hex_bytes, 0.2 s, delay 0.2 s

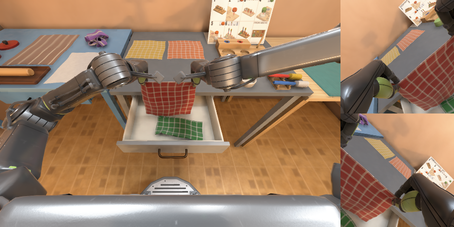R 96 341 394, 0 96 26, -15 -26 95, 0, tips 14 41 125, 17 50 125, 6 45 63, -10 43 56, -22 42 51. L -101 339 393, 1 96 27, -15 26 -95, 0, tips 9 -45 123, 17 -50 125, 6 -45 63, -10 -43 56, -22 -42 51. Base. Head 0 54. Camera 1305, 0 82 58, 100 0 0

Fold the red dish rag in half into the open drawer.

81376E832845810801FFF80080080080080080080080080080080080080080080080C88F8367B980E800FF1800800800800800800800800800800800800800800800800800800800800
